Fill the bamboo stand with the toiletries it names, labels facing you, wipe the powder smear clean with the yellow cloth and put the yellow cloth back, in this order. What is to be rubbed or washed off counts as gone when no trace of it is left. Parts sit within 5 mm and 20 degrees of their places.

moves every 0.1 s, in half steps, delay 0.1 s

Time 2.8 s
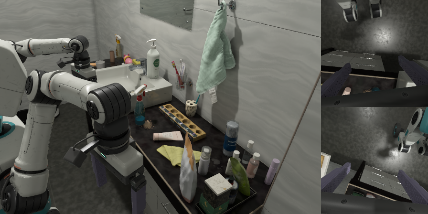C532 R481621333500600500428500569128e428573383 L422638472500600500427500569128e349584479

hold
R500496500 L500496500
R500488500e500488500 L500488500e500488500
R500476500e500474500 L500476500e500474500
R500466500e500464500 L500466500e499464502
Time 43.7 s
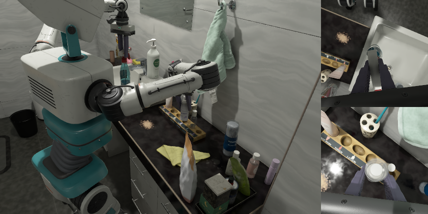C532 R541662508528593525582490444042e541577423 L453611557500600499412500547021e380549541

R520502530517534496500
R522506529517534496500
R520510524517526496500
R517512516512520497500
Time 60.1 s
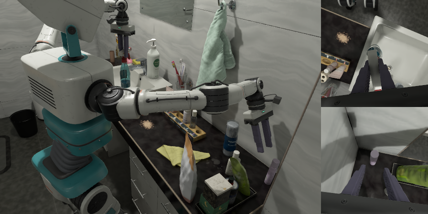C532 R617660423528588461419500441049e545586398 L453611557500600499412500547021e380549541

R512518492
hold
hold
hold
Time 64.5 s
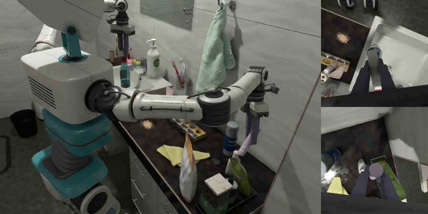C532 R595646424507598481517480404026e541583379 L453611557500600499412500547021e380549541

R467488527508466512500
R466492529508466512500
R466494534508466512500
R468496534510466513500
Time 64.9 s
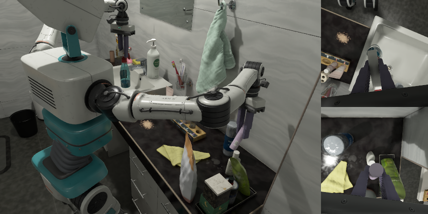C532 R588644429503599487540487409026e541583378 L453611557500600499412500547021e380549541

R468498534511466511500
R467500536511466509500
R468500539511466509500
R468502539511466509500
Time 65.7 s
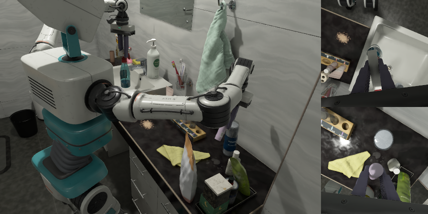C532 R573645447491600503583509445026e541583380 L453611557500600499412500547021e380549541

R476508542516466504500
R478510543516466504500
R479510543516466503500
R481512544514466502500
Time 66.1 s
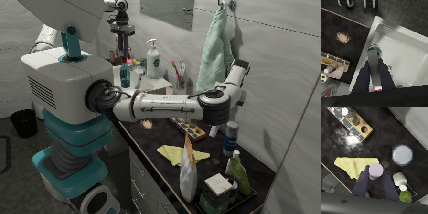C532 R568647456486598511594517470026e542584383 L453611557500600499412500547021e380549541

R481512544517468501500
R483514545517468501500
R485516546517466501500
R487514547518468499500
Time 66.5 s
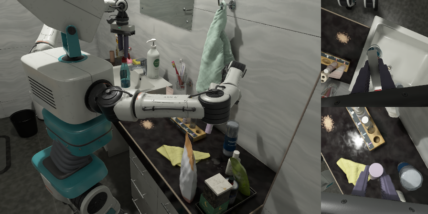C532 R564650466481596519598520497026e544586387 L453611557500600499412500547021e380549541

R488516545518468499500
R488518545518468499500
R489518545519468497500
R489518547521468496500
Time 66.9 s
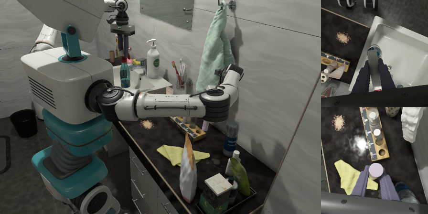C532 R562653475477594525596518521026e544587390 L453611557500600499412500547021e380549541

R491520548521470496500
R491522546519470495500
R491524546520470493500
R492524544520470493500
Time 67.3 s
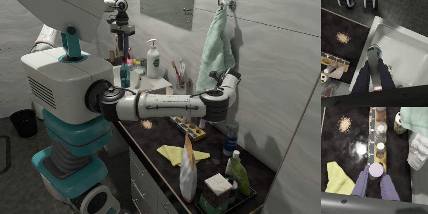C532 R559658485473590533588510546026e545591395 L453611557500600499412500547021e380549541

R496524535516476494500e501508522
R496522524512484497500e502508516
R499512513
hold
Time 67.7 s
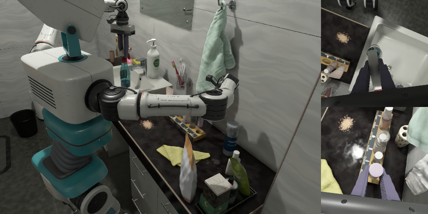C532 R558663493469587539578500562026e546594401 L453611557500600499412500547021e380548541

hold
hold
hold
R501514498
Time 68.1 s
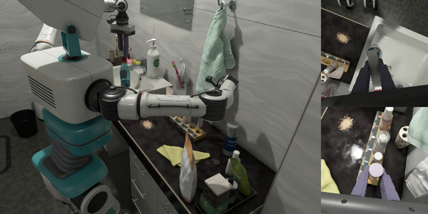C532 R558664494469587539578500562026e546594400 L453611557500600499412500547021e380548541

R502530496
R501540498
R501542498
R498538499
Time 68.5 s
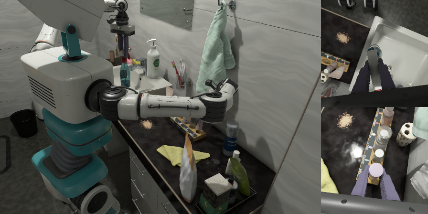C532 R558669493469587539578500562026e546596401 L453611557500600499412500547021e380548541

R500532500
R500526500
R500520500500500500513
R500512500
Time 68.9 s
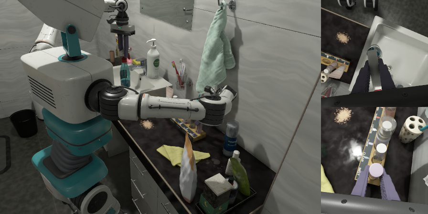C532 R558677493469587539578500562026e546600402 L453611557500600499412500547021e380548541

hold
hold
hold
hold
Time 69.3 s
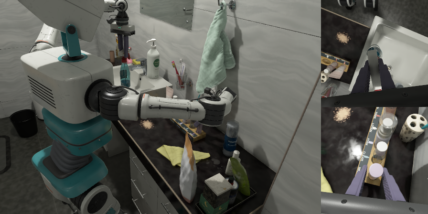C532 R558678493469587539578500562039e546600402 L453611557500600499412500547021e380548541

hold
hold
hold
R506486492
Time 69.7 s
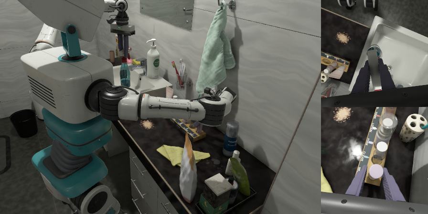C532 R558678493469587539578500562039e546600402 L453611557500600499412500547021e380548541

R511468485
R518450477
R521438470
R522436464499496497500
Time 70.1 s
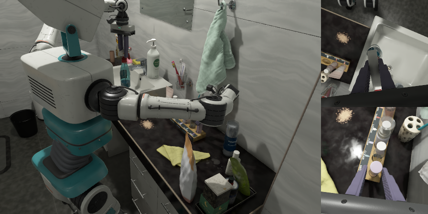C532 R561670489469587539578500562039e546597398 L453611557500600499412500547021e380548541

R519444456499490493500
R513460443497482488500
R507472431494474484500
R504478428492470483500
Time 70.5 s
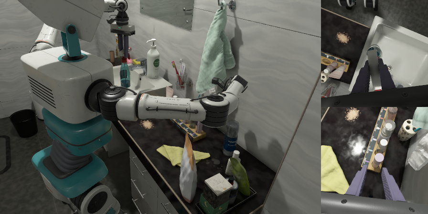C532 R565659478472589535572495569039e545593389 L453611557500600499412500547021e380548541

R504482430492468483500e492486466
R505486431492468483500e491486466
R505488431493468486513
R507490433493468486500
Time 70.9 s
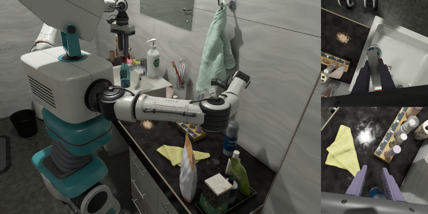C532 R566655463477594524552491585039e543590381 L453611557500600499412500547021e380548541

R508492434491468485500
R514494436490466487500
R520496437490466487500
R531500442490468487500
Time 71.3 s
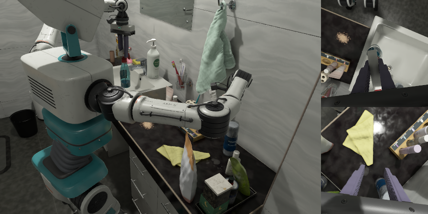C532 R569653448483598513528493596052e541591375 L453611557500600499412500547021e380548541

R540502445490468487500
R548506449492468488500
R552510448493468486500
R552516448494468484500
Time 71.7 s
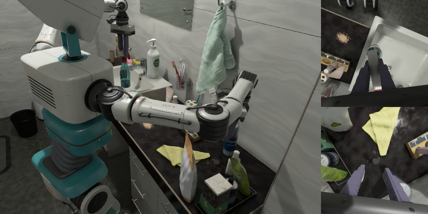C532 R576654438489599504507496600052e540591374 L453611557500600499412500547021e380548541

R549522451495472485500
R535526463498480488500
R518524477499490493500
R507514490499496497500
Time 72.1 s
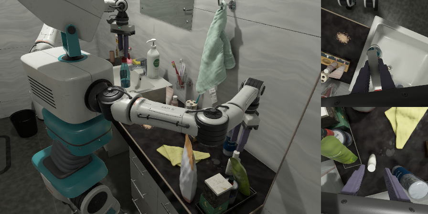C532 R587658428499600500486500599052e539592370 L453611557500600499412500547021e380548541

hold
hold
hold
R500520500
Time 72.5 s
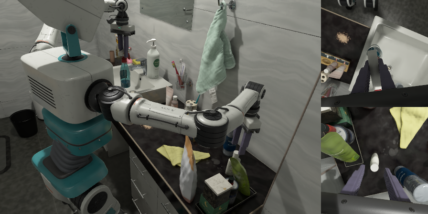C532 R587660426500600500484500599052e538593370 L453611557500600499412500547021e380548541

R500542500500502500500
R500558500
R499564502
R499562502
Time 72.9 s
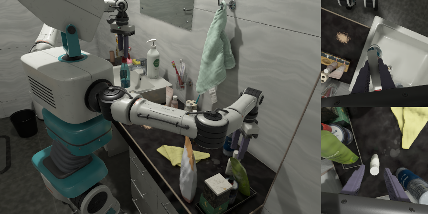C532 R587670426500600500485500599052e539595370 L453611557500600499412500547021e380548541

R500556500e502502505 Le500502500
R501548498
R502536501
R500520500
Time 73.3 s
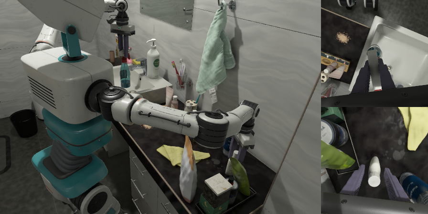C532 R587682426500600500485500599052e540596372 L453611557500600499412500547021e380549541

R500506500
hold
R498500499501500498474
hold
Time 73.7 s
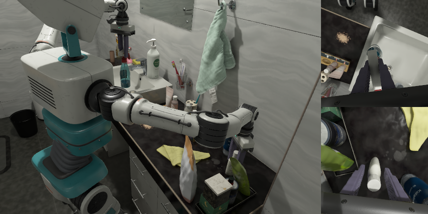C532 R587683427500600500485500599052e540596372 L453611557500600499412500547021e380549541

hold
hold
hold
hold
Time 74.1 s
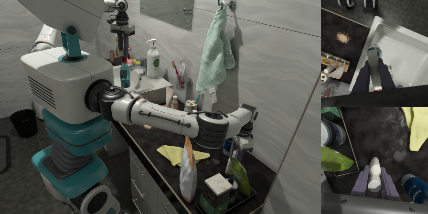C532 R587683427501600500485500599028e539596372 L453611557500600499412500547021e380549541

hold
hold
R499486502500502500500
R495470507
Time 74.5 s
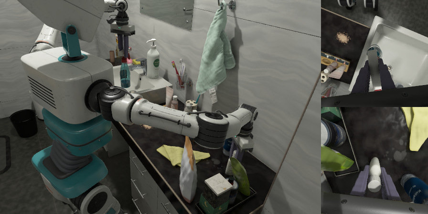C532 R587683427501600500485500599029e539596372 L453611557500600499412500547021e380549541

R481462525500508500500
R464460544499514502500
R448462561499520502500
R439466572499524502500
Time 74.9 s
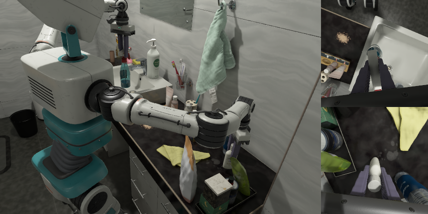C532 R582675433500600500493500600029e540594373 L453611557500600499412500547021e380549541

R434474579501526503500
R435478581501526503500e514486543
R437482582499526502500e515482547
R436484584500528500500e514486554
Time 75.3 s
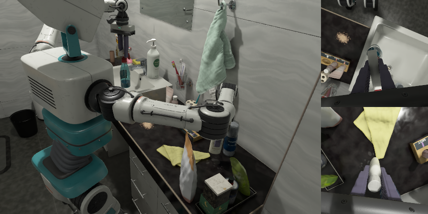C532 R569670448499600500510500599029e542593379 L453611557500600499412500547021e380549541

R436488584501528503500e513488562
R436490584501528503500
R438490585500528500500
R437492586500528500500
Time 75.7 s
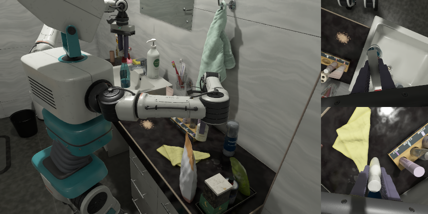C532 R553667469499600500533500594029e545589397 L453611557500600499412500547021e380549541

R441494588501528503500
R443494589501528503500
R445496590502528501500e489492587
R447496590502528501500e483490593
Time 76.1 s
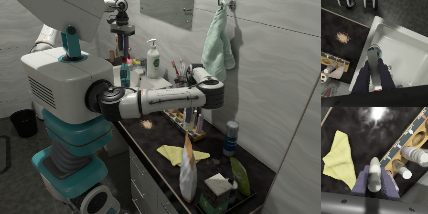C532 R540665489498600500552501585029e544588417 L453611557500600499412500547021e380549541

R452496593500528500500
R459496596500530500500
R477496596501530498500
R496498592501530498500
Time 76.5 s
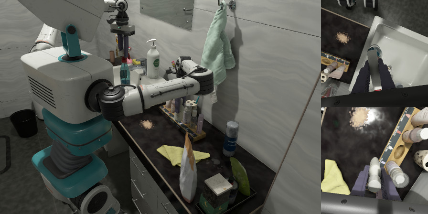C532 R531665507498600499568502573029e539587433 L453611557500600499412500547021e380549541

R518500581502528496500
R534502569502524496500
R534506547502518496500
R528512527502510496500
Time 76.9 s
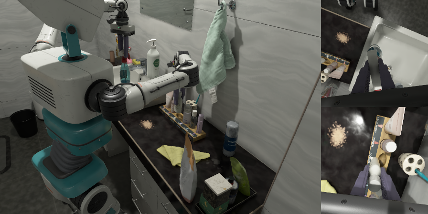C532 R534665526499600499583501556029e527591453 L453611557500600499412500547021e380548541

R517508511501504498500
R507502503
hold
R503500499501500498500
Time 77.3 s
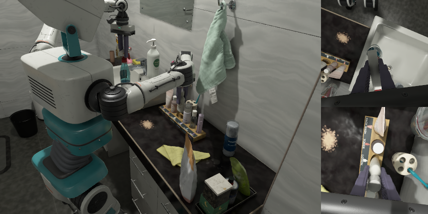C532 R536666529500600500585500553029e526592455 L453611557500600499412500547021e380549541

hold
hold
R500514500
R500530500502500501500
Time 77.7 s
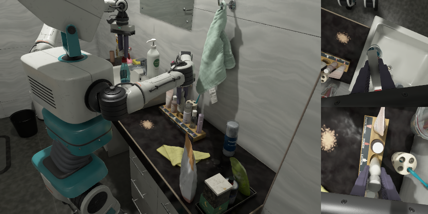C532 R537667529501600500585500553029e526592455 L453611557500600499412500547021e380549541

R500540500
R501540498
R498538499
R500532500
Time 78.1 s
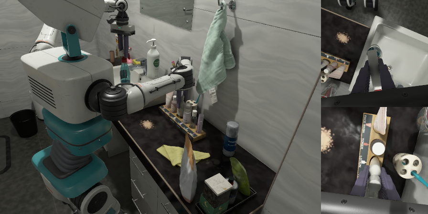C532 R537674528500600500585500553029e526596455 L453611557500600499412500547021e380549541

R500526500
R500522500500500500513
hold
R500504500
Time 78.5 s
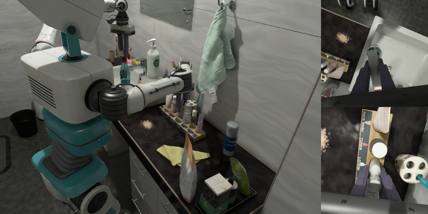C532 R536681528500600500585500553029e525599455 L453611557500600499412500547021e380549541

hold
hold
hold
hold
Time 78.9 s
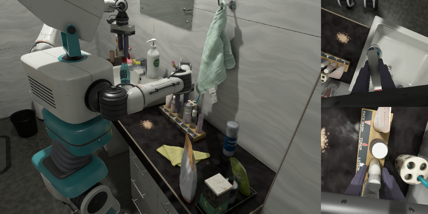C532 R537681528500600500585500553042e525599455 L453611557500600499412500547021e380549541

R500482500
R500460500
R500438500
R498424499
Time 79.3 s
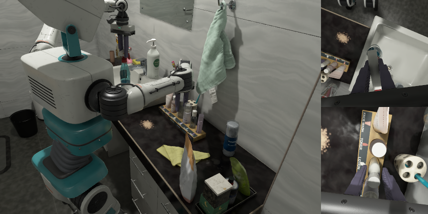C532 R537675528500600500585500553042e526595454 L453611557500600499412500547021e380549541

R497426497
R496436490
R491450464
R486464435
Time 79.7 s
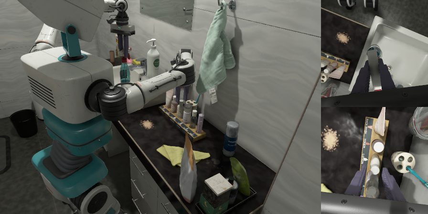C532 R536662528500600501585499553042e527589453 L453611557500600499412500547021e380549541

R486482409499500497500e550468413
R488496395
R490510389499500502500
R495518389498500504529
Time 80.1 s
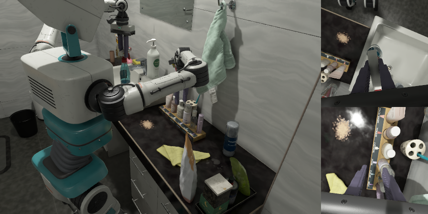C532 R533657507502600501585498553042e540583428 L453611557500600499412500547021e380549541

R500526392
R499532393
R499536393
R501536394
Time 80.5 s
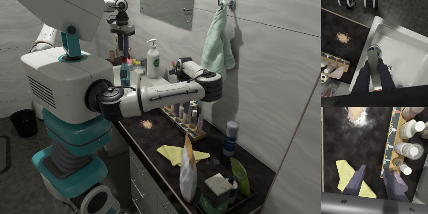C532 R533663483501600501585498553069e545586406 L453611557500600499412500547021e380549541

R502538397
R502540399e490518405
R503540406e485516413
R502540418499500502500
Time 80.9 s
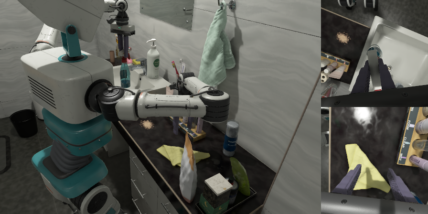C532 R534671460501600501585499553071e544590384 L453611557500600499412500547021e380549541

R500538444
R500532470
R501518487
hold
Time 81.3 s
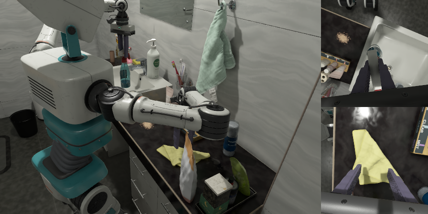C532 R534679450500600501585500553071e541593377 L453611557500600499412500547021e380549541

hold
R501520498
R501544498
R501558498497502501500
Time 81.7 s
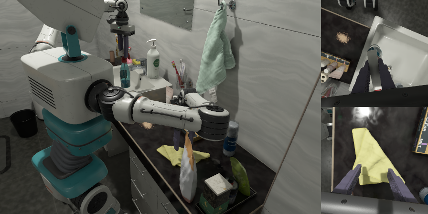C532 R534681449500600501585500553071e541594377 L453611557500600499412500547021e380549541

R502560501
R500554500
R500542500
R500522500
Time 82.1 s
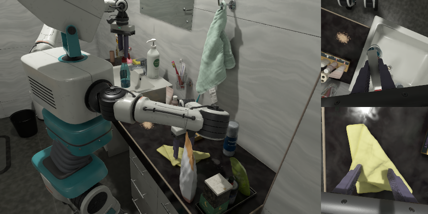C532 R534694449499600499585501552071e543598382 L453611557500600499412500547021e380549541

hold
R501506498500500500490
R501504498500500500490
R501504498500500500490
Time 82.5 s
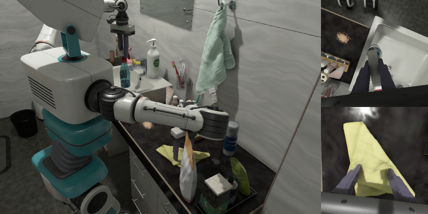C532 R534696449500600500585500552071e543598382 L453611557500600499412500547021e380549541

hold
R498504499500500500490
R499504497500500500490
R499504497499500502490
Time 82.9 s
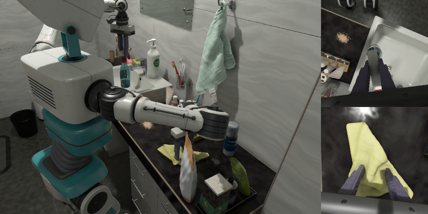C532 R534696449500600500585500553057e543598381 L453611557500600499412500547021e380549541

R501504498499500502490
R501504498500500500490
R499504497500500500490
R499504497500500500490
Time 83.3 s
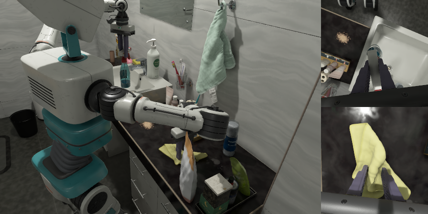C532 R534696449500600500585500553031e543598381 L453611557500600499412500547021e380549541

R499504497500500500490
R499504497499500502490
R500504500499500502490
R500504500498500499491
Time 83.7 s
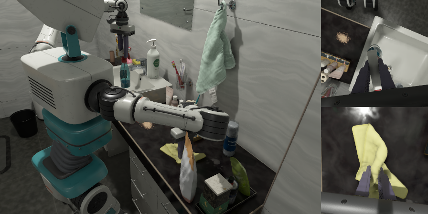C532 R534696449500600500585500553017e543598381 L453611557500600499412500547021e380549541

R499504497498500499494
R499506497
hold
hold
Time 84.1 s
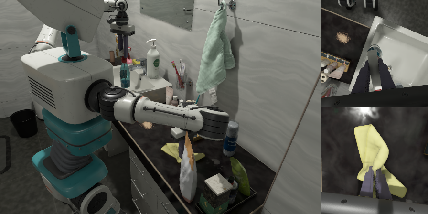C532 R534696449500600500585500553007e543598382 L453611557500600499412500547021e380549541

hold
R499488497
R499468497
R499444502e495480485 Le502500501
